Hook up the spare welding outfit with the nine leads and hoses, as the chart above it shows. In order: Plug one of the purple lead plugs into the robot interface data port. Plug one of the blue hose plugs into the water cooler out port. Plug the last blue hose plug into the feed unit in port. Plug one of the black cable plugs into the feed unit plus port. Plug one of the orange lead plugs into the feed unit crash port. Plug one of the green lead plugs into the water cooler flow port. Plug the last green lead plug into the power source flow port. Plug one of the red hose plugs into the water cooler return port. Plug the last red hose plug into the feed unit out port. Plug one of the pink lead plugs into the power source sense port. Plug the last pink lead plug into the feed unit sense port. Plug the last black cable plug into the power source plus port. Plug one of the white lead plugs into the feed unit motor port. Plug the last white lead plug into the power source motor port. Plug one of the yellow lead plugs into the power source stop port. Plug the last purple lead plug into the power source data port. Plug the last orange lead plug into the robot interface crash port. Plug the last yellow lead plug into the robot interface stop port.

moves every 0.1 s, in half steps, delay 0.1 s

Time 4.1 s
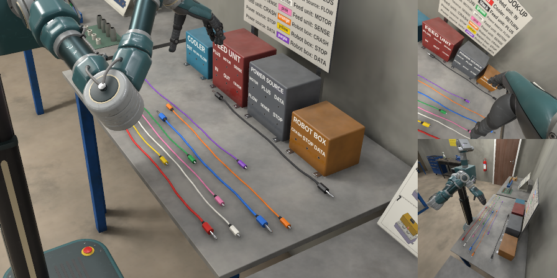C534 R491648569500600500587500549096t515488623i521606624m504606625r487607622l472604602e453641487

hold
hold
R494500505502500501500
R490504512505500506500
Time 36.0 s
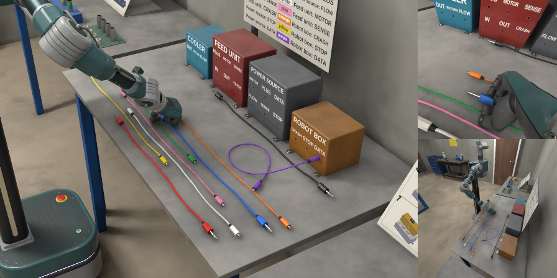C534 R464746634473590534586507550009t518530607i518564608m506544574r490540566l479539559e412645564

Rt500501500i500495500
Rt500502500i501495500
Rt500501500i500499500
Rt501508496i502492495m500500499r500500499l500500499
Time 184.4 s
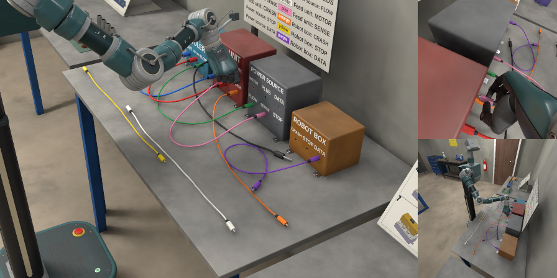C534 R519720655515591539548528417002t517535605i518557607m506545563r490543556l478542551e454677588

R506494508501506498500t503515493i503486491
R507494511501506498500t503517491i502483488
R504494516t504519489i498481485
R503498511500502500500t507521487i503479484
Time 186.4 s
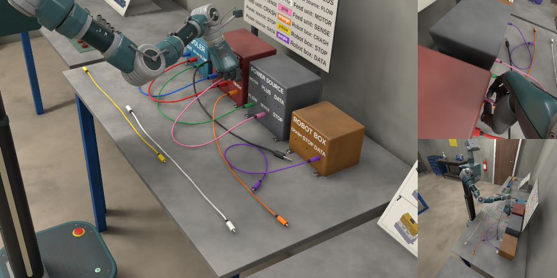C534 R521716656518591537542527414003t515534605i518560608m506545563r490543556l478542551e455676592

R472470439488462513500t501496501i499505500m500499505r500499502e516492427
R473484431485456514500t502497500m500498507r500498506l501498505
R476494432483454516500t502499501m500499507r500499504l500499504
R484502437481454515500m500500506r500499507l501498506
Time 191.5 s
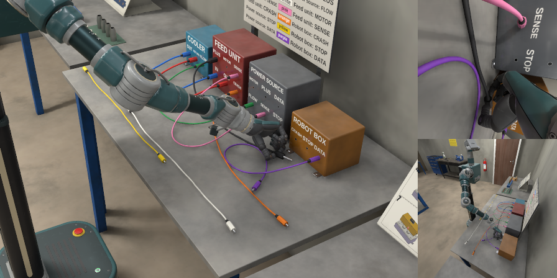C534 R553745582554567450564506577010t517529606i518565608m507544574r490540566l479539560e455666546

Rt500502500i500495500
Rt500503500i500495500
Rt501503498i501496498
Rt502512493i503488492m500500497r500500498l500501498
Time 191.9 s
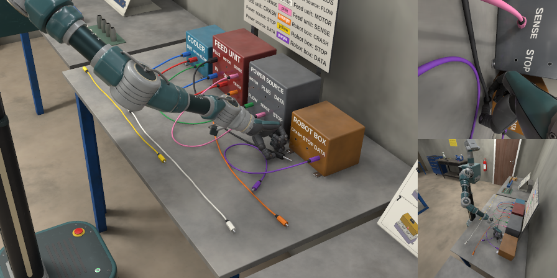C534 R553745582554567450564506577006t517531607i518560609m507544574r490540566l479539560e455665546

Rt503521488i505481486r500500497l501500497
Rt502523486i504478484m500500497
Rt502524486i504476484m500500497r500500497l501500497
Rt502525485m500500497r500500497
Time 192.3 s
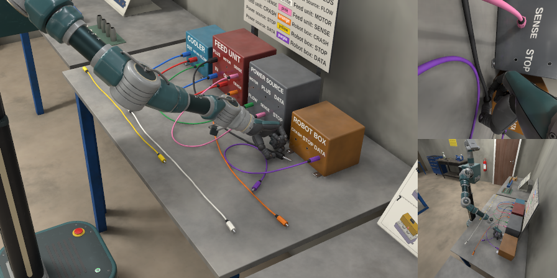C534 R553744582554567450564506577005t518532606i518560608m507544571r490540563l479539557e455665546

Ri505476483m500500497l500500498
Ri505476482m500500497r500500497l500500498
R498494499
R498482499m500500497r500501497l500501498
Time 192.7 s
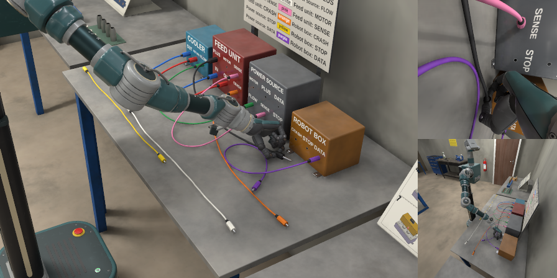C534 R553744582554567450564506577005t518532607i518560609m507544567r490540560l479539554e455665546

R498466499
R498454501m500500497r500501498l500501498
R498458501
R498478501
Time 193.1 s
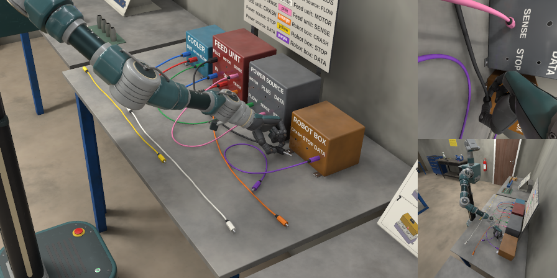C534 R553737582554567450564506577005t518532607i518560609m507544564r490541557l479540552e456661541

Rm500501499r499501499l500501499
R498498501
hold
R493494504500496500500
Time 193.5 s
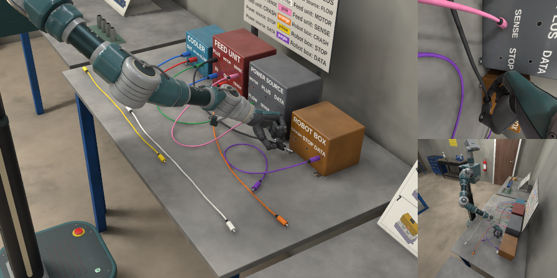C534 R553736582554567450564506577005t518532607i518560609m507545563r490542556l478541551e456661541

R484488510501490498500
R474480517501480498500
R465470525500470500500
R460466530500460500500
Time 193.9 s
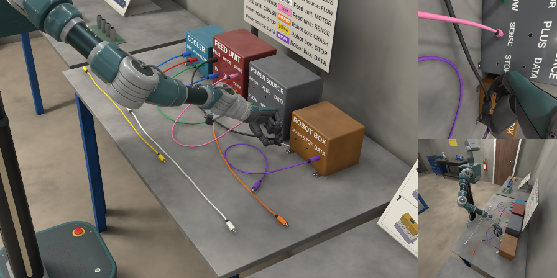C534 R549732586561567458553506585005t518532607i518560609m507545563r490542556l478541551e454657536

R457466531502456501500
R458472529502454501500
R460472530502454501500
R460472530502454501500
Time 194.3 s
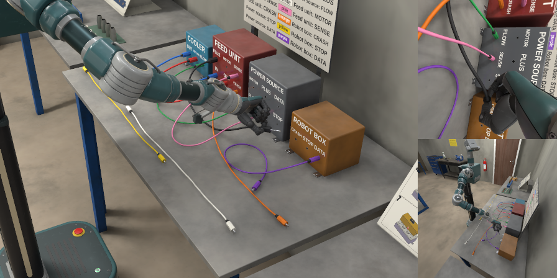C534 R541726593572567480522505597005t518532607i518560609m507545563r490542556l478541551e453649528

R462472530500454500500
R462472530500454500500
R459472532502456501500
R460472530502456501500
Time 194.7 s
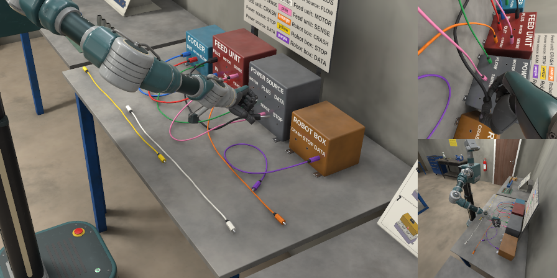C534 R533720601575566505489505599005t518532607i518560609m507545563r490542556l478541551e455638526

R457472531501454502500
R461474534499454502500
R467482540500456500500e520478523
R484498539500466500500e520500529
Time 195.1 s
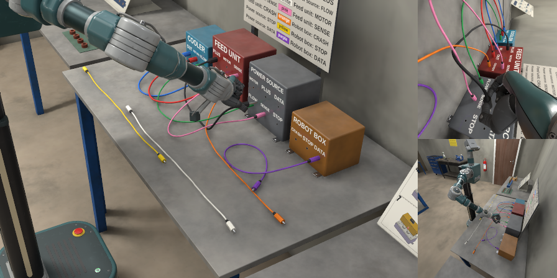C534 R525715609569566529457505590005t518532607i518560609m507545563r490542556l478541551e459629528

R502516528499482502500
R512520516
R507510506
hold
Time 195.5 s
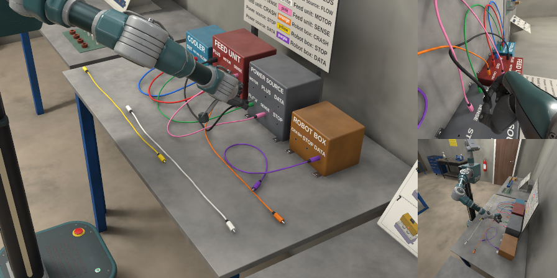C534 R526719613566567535450504587005t518532607i518560609m507545563r490542556l478541551e462631533

hold
hold
hold
R514498510500498500500
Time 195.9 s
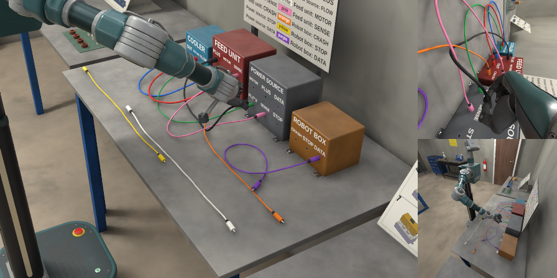C534 R526719613566567534450504587005t518532607i518560609m507545563r490542556l478541551e462631533

R528498519498498499500
R532500520498498501500
R525500516498498501500
R512498508
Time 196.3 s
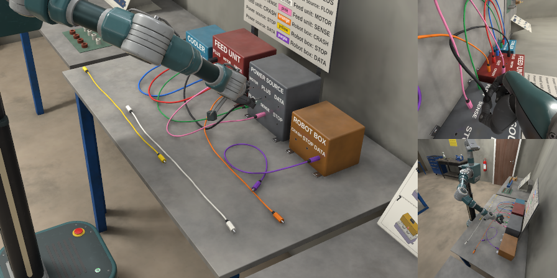C534 R532719616565568535449505586005t518532607i518560609m507545563r490542556l478541551e465632538

hold
hold
hold
hold
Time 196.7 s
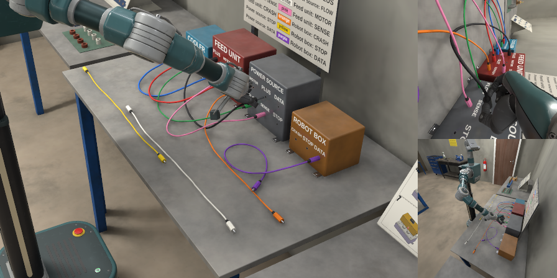C534 R533719617565568535449505586005t518532607i518560609m507545563r490542556l478541551e466632540

hold
hold
R495500503
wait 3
R505496504
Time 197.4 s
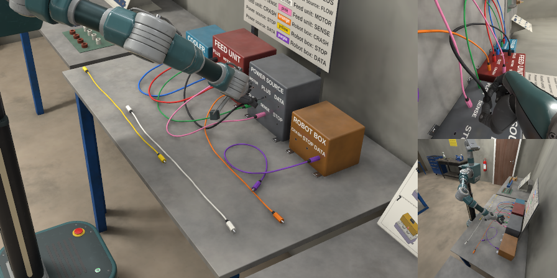C534 R533719617565568535449505586005t518532607i518560609m507545563r490542556l478541551e466632540

R513494506499500502500
R514496508
R512498510
R507498506
